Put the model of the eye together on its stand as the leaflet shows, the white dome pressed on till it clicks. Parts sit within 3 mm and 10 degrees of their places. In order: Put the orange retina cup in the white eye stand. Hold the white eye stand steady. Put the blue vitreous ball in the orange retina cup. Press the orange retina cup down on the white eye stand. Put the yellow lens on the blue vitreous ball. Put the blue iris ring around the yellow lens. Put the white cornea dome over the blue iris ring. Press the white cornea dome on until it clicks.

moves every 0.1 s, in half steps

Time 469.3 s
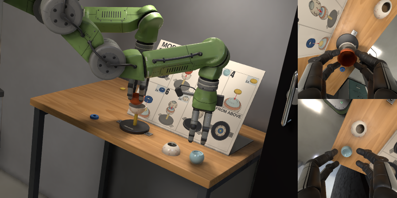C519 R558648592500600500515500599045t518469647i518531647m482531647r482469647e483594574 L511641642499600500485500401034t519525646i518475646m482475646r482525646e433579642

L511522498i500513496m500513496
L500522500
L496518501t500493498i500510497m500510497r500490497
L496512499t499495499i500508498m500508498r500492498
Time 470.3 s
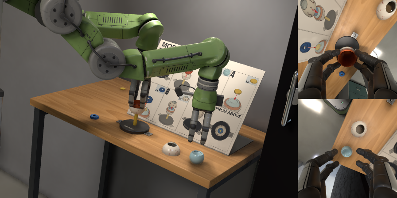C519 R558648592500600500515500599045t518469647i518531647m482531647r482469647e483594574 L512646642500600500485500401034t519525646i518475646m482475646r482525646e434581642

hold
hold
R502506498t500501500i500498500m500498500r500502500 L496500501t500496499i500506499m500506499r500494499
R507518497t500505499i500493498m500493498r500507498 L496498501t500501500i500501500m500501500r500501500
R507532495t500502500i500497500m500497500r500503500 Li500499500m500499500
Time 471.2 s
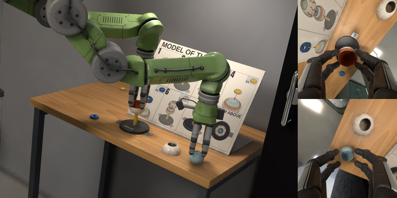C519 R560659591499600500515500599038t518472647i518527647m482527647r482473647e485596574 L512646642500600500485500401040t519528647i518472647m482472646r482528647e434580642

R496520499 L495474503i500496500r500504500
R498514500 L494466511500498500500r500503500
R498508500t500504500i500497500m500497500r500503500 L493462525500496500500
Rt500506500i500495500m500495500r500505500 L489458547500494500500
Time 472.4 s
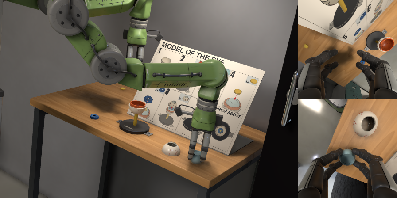C519 R560663591500600500515500599021t519482647i518519647m482521647r482479647e485597574 L504629683501600500506500400047t519531647i518468647m482468646r482532647e431574656

Rm500494498 L479516596500484498500
L480522592502486498500
L479526587502486498500
L479534586502486498500
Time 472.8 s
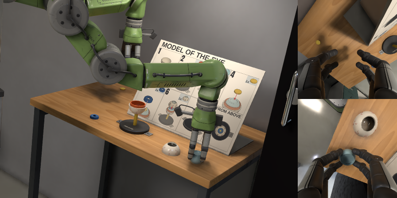C519 R560663591500600500515500599021t519483647i518519647m482522647r482480646e485597574 L500634704502600500518499402047t519531647i518468647m482468646r482532647e432575664

L479544584502486498500
L482550582502486498500
L482554580502486498500
L483556574502486498500
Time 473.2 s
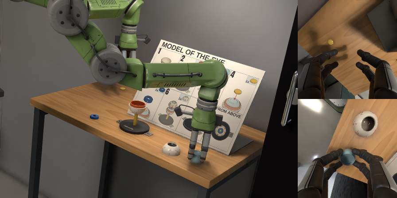C519 R560663591500600500515500599021t519483647i518519647m482522647r482480646e485597574 L496645722502600500528500404047t519531647i518468647m482468646r482532647e434576674

L484556568503488496500
L487548555503490496500
L490536541
L493524525502496498500
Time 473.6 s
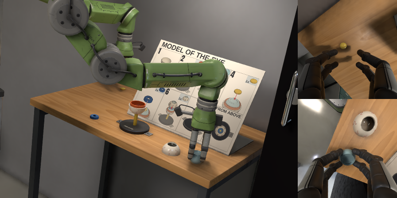C519 R560663591500600500515500599021t519483647i518519647m482522647r482480646e484597574 L493656735503600501535500406047t519531647i518468647m482468646r482532647e437576682

L495514513
Ri500495498m500493498
L498500500
hold
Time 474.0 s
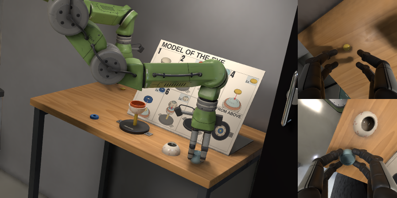C519 R560663591500600500515500599020t519483647i518519646m482522647r482480647e484597574 L493658737503600501536500407047t519531647i518468647m482468646r482532647e437575684

hold
Lt500503501i500498501m500498501r500503501
Lt500513503i500488503m500488503r500513503
Lt500525503i500473503m500473503r500527503
Lt500536500i500464500m500464500r500535500
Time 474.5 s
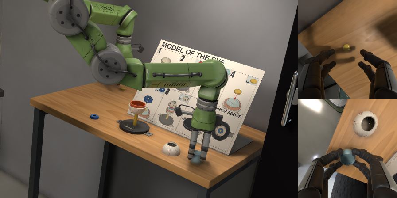C519 R560663591500600500515500599020t519483647i518519646m482522647r482480647e484597574 L493658737503600502536500407072t519544650i518456650m482456650r482544650e437576683

Lt499527498i500470497m500470497r500530497
Lt499518496
Lt500508498
hold
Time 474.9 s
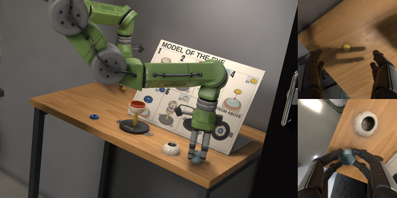C519 R560663591500600500515500599020t519483647i518519646m482522647r482480647e484597574 L493658737503600502536500407126t518574647i518427647m482427647r482573647e437576683

Lt500500499
R498490500 Lt500488500i500505500m500505500r500495500
R498476500 Lt500487500i500511500m500511500r500489500
R493464503 Lt500488500i500511500m500511500r500489500
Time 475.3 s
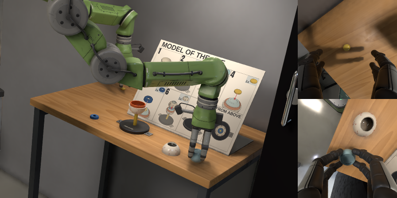C519 R560660591500600500515500599020t519483647i518519646m482522647r482480647e484597574 L493658737503600502536500407117t518565647i518432647m482432647r482568647e437576683

R487458512 Lt500493499i500510499m500510499r500490499
R476450528 Lt500495499i500510499m500510499r500490499
R462442546 Lt500496500i500511500m500511500r500489500
R449442561e475484511 Lt500495500i500512500m500512500r500488500e504500503
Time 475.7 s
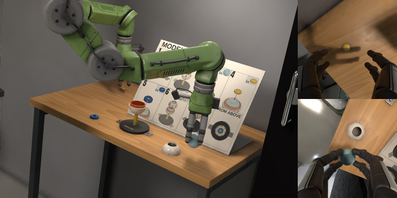C519 R555650597500600500515500599020t519483647i518519646m482521647r482480647e481595574 L493658736503600502536500407095t518557646i518446646m482446646r482555647e437576683

R441446570e488490508 Lt500493500i500512497m500513497r500488498e505492505
R439452573 Lt500492500i500512493m500512493r500488494
R436458577 Lt500492500i500513487m500513487r500488488
R435464579 Lt500492498i500512487m500512487r500488486
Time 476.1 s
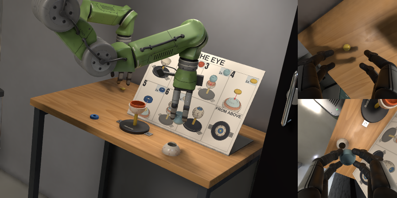C519 R542639613501600500515500599020t519483647i518519646m482521647r482480647e476594577 L493658737503600502536500407070t518548647i518462640m482462640r482538641e437575684

R435468581 Lt500491494i500511491m500511491r500489490
R435476581 Lt500491491i500510496m500510496r500490495
R435484581 Lt500490488i500508499m500508499r500491499
R441492572 Lt500489489r500494499
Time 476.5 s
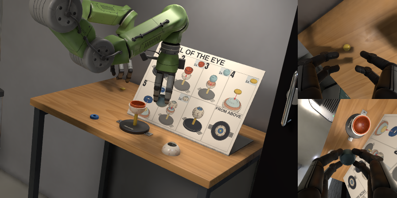C519 R529634631501600500515500599020t519483647i518519646m482521647r482480647e473593581 L493658737503600502536500407045t518536637i518475631m482475631r482526631e437575684

R450498557 Lt500491494
R463502542 Lt500493498
R479502524 Lt500495500i500501500r500499500
R489500512 Lt500495499
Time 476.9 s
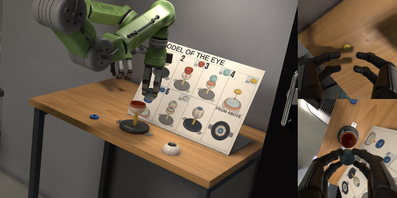C519 R521634641500600500515500599020t519483647i518519646m482521647r482480647e473593584 L493658737503600502536500407032t518526631i518477631m482478631r482522630e437575684

R493500503500500500500
hold
R498498498 Lt500499500
hold
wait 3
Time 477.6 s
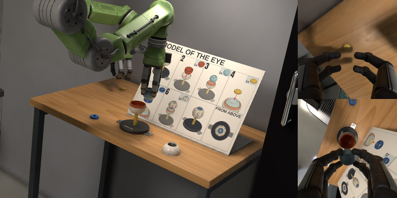C519 R520634641500600500515500599020t519483647i518519646m482521647r482480647e472593584 L493658737503600502536500407028t518522631i518478631m482478631r482522630e437575684

Ri501495499m501492498r501506499
hold
hold
Ri501495499m501493498r501506498
Ri501495499m501493498r501506498 L500498498
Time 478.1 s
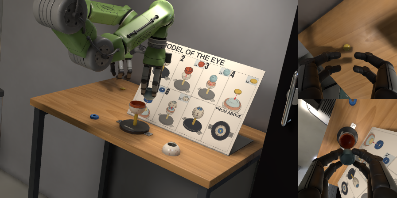C519 R520634641500600500515500599020t519483647i518519647m482521647r482480647e472593584 L493658737503600502536500407028t518522631i518478631m482478631r482522630e437575684

Ri501495498m501493498r501506498
Ri501495498m501493498r501506498
R498500498i501495498m501493498r501506498
R486504499i501496499m501493498r501506498
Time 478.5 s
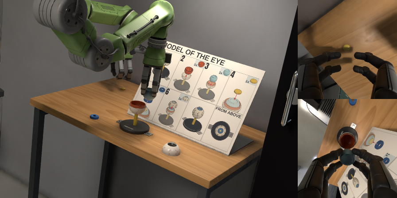C519 R520635641500600500515500599020t519483647i518519646m482521647r482480647e472593584 L493658737503600502536500407028t518522631i518478631m482478631r482522630e437575684

R473508501i501496499m501493498r501506498
R465514503i501496499m501493498r501506498
R460520504i501495498m501493497r501506498
R473524503i501495498m501493497r501506498
